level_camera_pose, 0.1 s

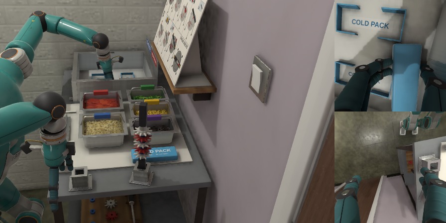R -245 641 680, 0 100 0, -5 0 100, 126, tips 0 -75 146, 12 74 147, -12 74 147. L -231 752 1503, 14 97 21, 31 16 -94, 61, tips 0 76 145, 12 -2 142, -12 -2 142. Base. Camera 1631, 3 51 86, 100 -5 0
R439660420500600500495500600126t500500500i500500500m500500500 L442688626514597521531516406061t500500500i500500500m500500500 B500500500

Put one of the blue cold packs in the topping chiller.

L442688625514597520530516406041t500470506i500512492m500512492
